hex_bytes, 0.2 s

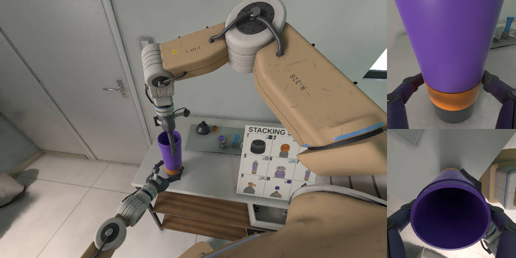R -92 371 364, 0 100 0, 39 0 -92, 83, tips 0 -51 146, 0 49 147. L -97 514 362, 40 24 88, 91 0 -42, 74, tips 0 47 146, 0 -43 147. Base. Head -33 39. Camera 577, 0 63 78, 100 0 0

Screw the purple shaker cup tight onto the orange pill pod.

7F57FE8007FC7FEB197508008307E68007D27DA800800800800800800882800800800800800800800800800800800
